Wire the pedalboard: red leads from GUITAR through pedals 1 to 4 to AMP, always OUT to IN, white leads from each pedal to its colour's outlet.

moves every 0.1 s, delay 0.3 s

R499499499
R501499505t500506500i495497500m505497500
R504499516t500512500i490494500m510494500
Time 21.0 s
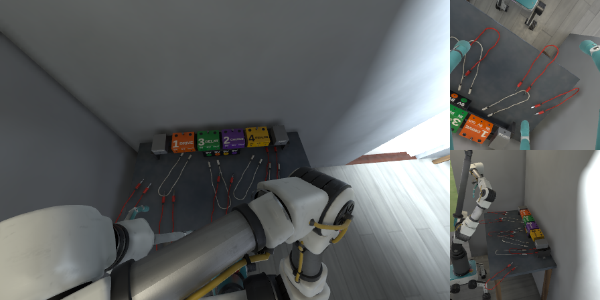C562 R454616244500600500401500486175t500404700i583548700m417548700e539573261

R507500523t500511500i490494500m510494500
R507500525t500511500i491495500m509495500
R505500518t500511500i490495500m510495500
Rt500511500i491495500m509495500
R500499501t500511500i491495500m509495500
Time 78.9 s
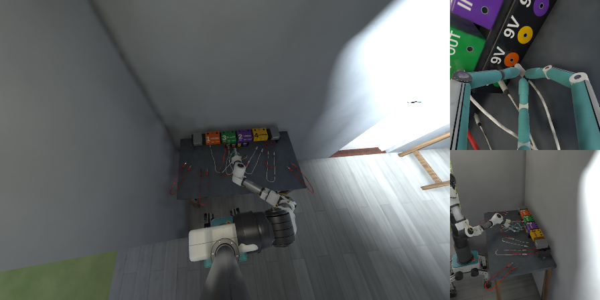C562 R516790401493559581505581441009t500483699i508502697m494501696e585736280

R500498502500499500500
R500497505500498500500
R500497507500498500500
R499498507
R499498507
R499497506499499500500
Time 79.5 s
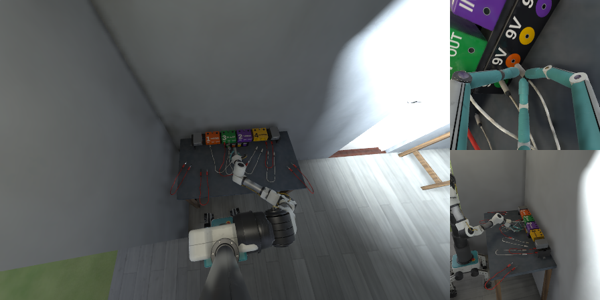C562 R516789403492559580506581441009t500483699i508502697m494501696e586735282

R499497505
hold
hold
R499498501
hold
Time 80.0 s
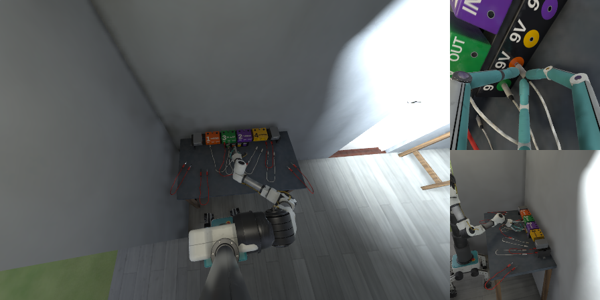C562 R516789405491560580507580441009t500483699i508504697m493503697e585734284

hold
R500498503
R500497506
R500497508
R500496510
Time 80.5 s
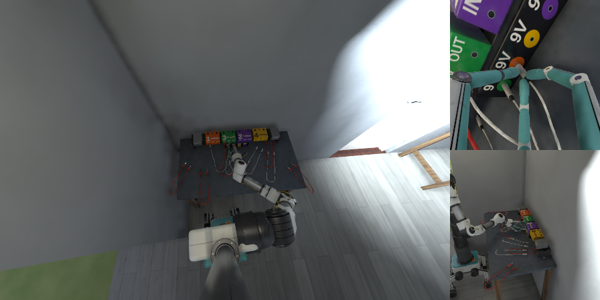C562 R516789405491560580507580440009t500483699i507504697m493503697e585734284

R500496511
R500495512i488493495m513494495
hold
hold
Rm512492495
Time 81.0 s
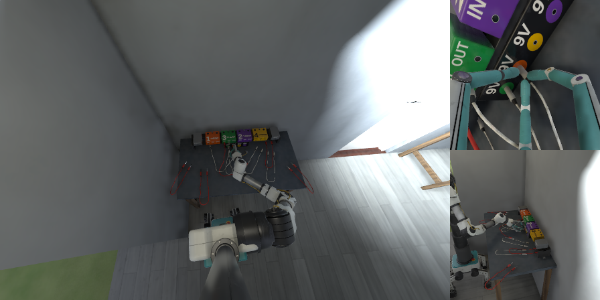C562 R516789408491560579507580440012t500483699i508507697m493506697e585734286

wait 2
R500497504i509501503m490503503
R500497501i511501503m489503504
R501494496i511501503m488503504
R503491488i502501501m497501501
R511483485i498500499m502500499
R519478486500501500500m503499499
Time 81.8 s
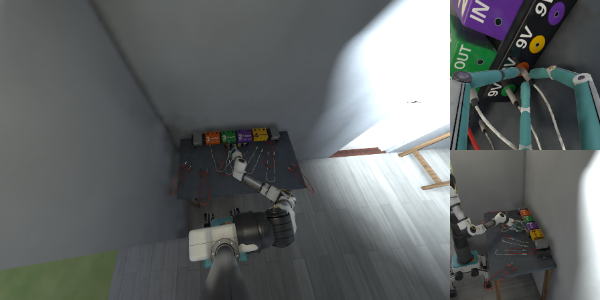C562 R517788408491560580507580440023t500483699i516508700m484509700e585734286

R531480489499503500500
R542484491498506500500
R554491493497513501500
R561497494495520501500e516493488
R565502495495524501500e508498489
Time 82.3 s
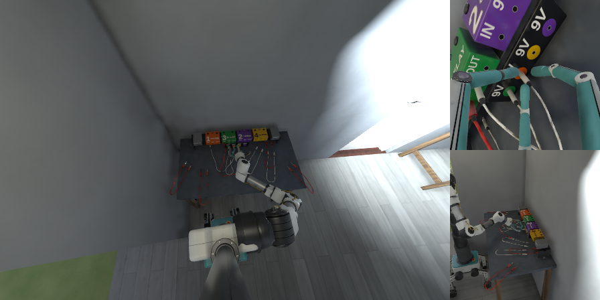C562 R527781403493561579505580440023t500483699i515508699m484509700e596729282

R567503496496526500500
R568503496497527499500
R566504496499527499500
R551510497500524498500
R534516497501519498500
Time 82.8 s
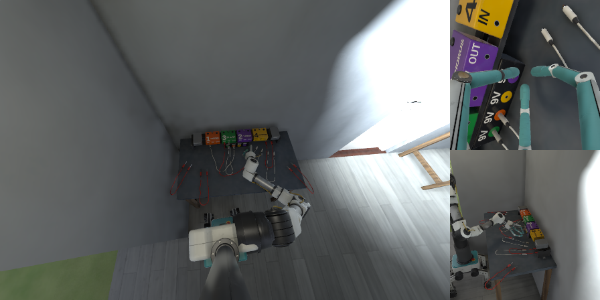C562 R555781401516565574484576437023t500483699i515508699m484509700e600727277

R517513498501512498500
hold
hold
hold
hold
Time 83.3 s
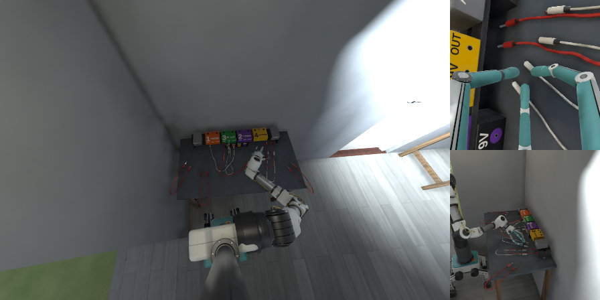C562 R574786399538565566468576444022t500483699i515508699m484509700e597730277

R501508503501498500500
R504517507501497500500
R505521507
R502517504
R500510501
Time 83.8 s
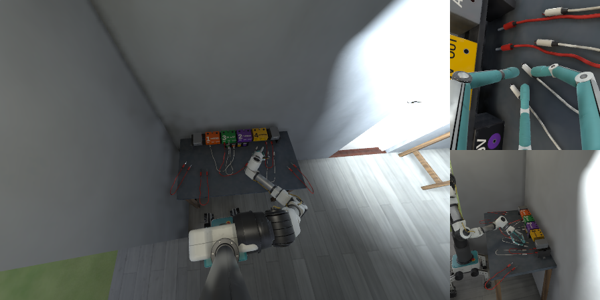C562 R576790401537564567469577444022t500483699i515508699m484509700e596730277

hold
Ri499503501
Rm499504501
Ri499505501m499505501
Ri485495497m514495497
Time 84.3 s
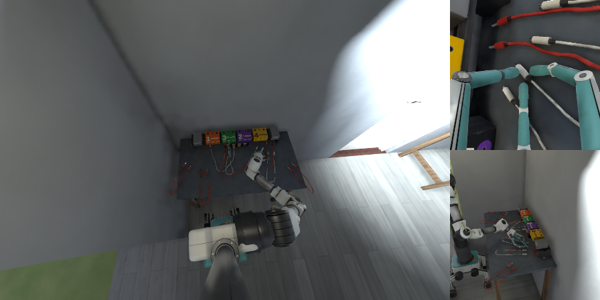C562 R576794402537564568469577444020t500483699i515505698m486505698e596731278

Ri479493492m520492492
Ri486494494m515494494
Ri491500497m512500496
Rm511501497
hold
Ri490500497m510499497
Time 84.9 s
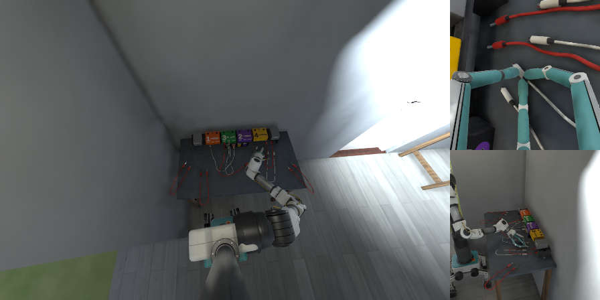C562 R576794402537564567469577444009t500483699i507500696m492501696e595731277

hold
hold
hold
R499485499500499500500
R499471498500497500500
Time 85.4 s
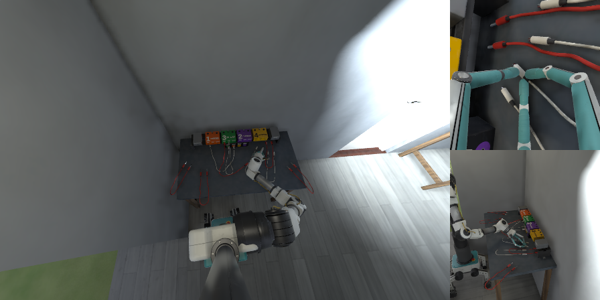C562 R576794402537564567469577444009t500483699i508502697m493502697e595731277

R501463497499491500500
R500466496497485501500
R500470498497481501500
R499474500498479501500
R498477502499478501500
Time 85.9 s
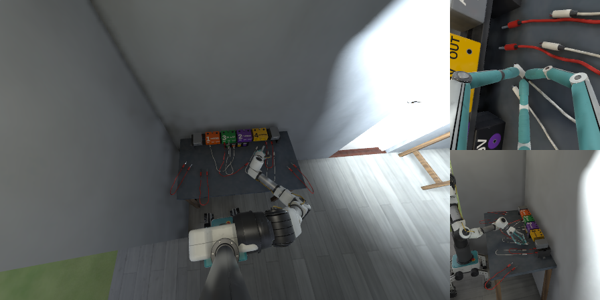C562 R576783401528566570476575439009t500483699i508503697m493502697e604725276

R498477503500478501500
R498478503502479500500
R498480503503480500500e524467495
R498487506503484500500e515478497
R498494509502489500500e507489501
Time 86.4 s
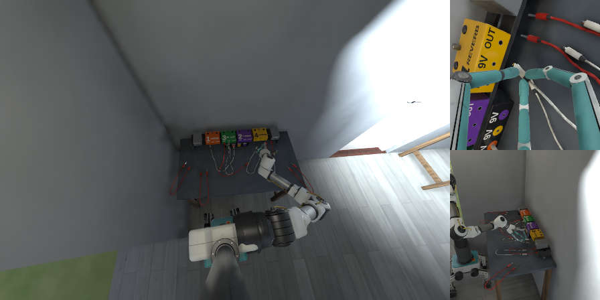C562 R574774403506566575494575434009t500483699i508503697m493502697e619708275

R498499508501494500500
hold
hold
hold
R500498502500499500500
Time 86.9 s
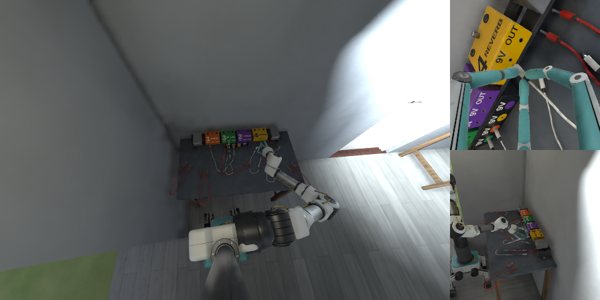C562 R572771406493564576505577436009t500483699i508503697m493502697e622703275

R500499505
R500498507
R499499506500499500500
R499498506
R498497506
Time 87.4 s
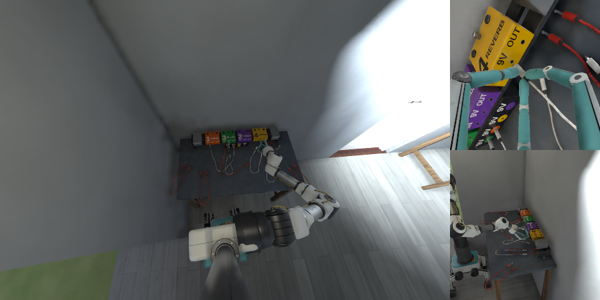C562 R572771408493564576506577436009t500483699i508503697m493502697e622703276

R498496504499500500500
hold
hold
hold
R499497504
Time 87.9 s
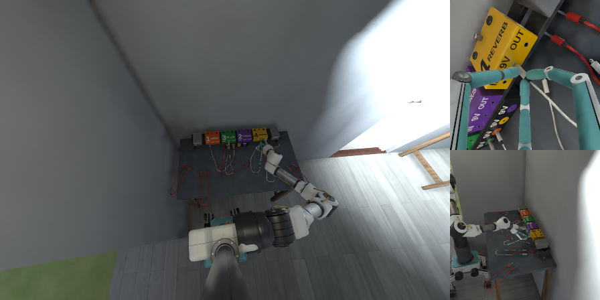C562 R572771410492565575506576435010t500483699i508505697m493504697e621702278

R499496506
R499496508
R499496509
R499495510
R498494511i490493496m510493496
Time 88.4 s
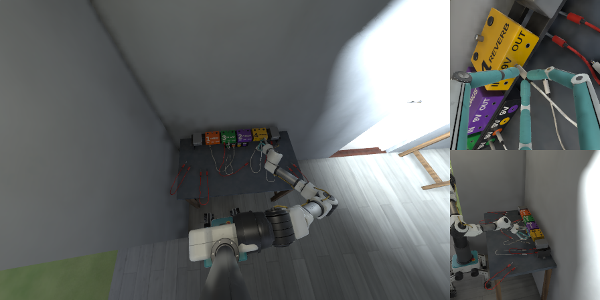C562 R572770411492566575506575435012t500483699i508507697m493507697e621702280

Rm510491496
hold
R499496506
hold
hold
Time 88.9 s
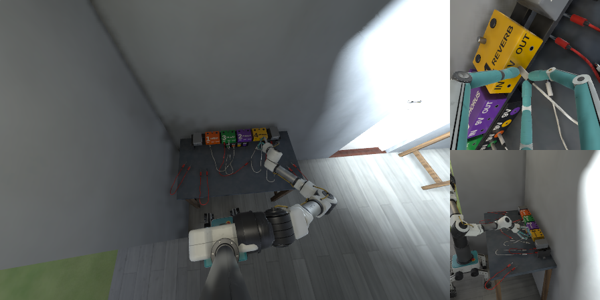C562 R572770413492566575506575434014t500483699i508509697m493508697e620702282

R499497503i495496498m505496498
R500497501i500499500m500499500
R500497497i501500500m499500500
R500494493501501500500m500499500
R498487489500504500500
R495480486499508500500
R487482487498516500500i502500501m497500501
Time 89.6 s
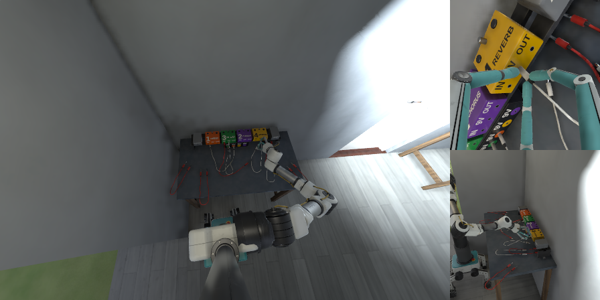C562 R572769412492565575506576435016t500483699i509509697m491509697e621702280

R481490490497524499500i504500501m495501501
R476497493498530499500i504500502m495501502
R476502495500532499500i504500501
R477512495503531498500i502500501m498500501e439553517
R480525495504527498500
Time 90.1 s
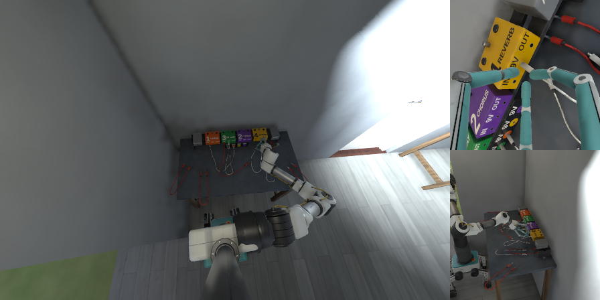C562 R568764407512568573488574433019t500483699i513509699m487509699e614710283

R486541495503518498500
R493549497
R499545498
R500535499
R500520499m499500500
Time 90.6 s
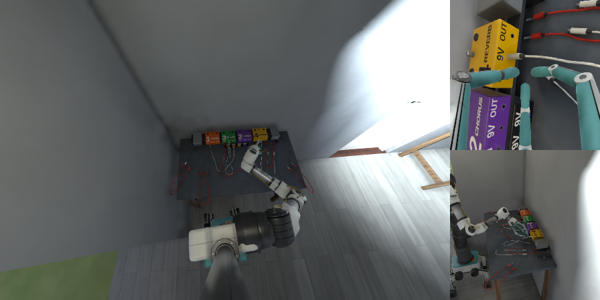C562 R563775405538565566468576444021t500483699i515509700m486509699e593729287

hold
hold
hold
hold
R501507503
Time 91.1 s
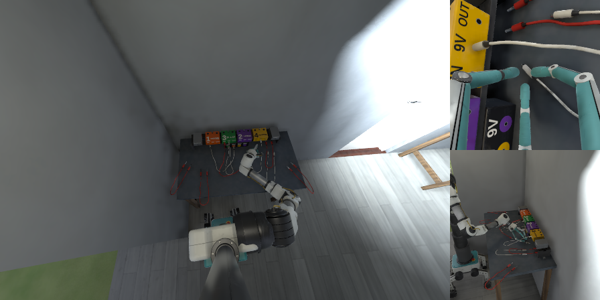C562 R564787405538564566468577444022t500483699i515509700m485509699e590730286

R502516507
R502519507
R501516504
R500509501
Ri501501500
hold
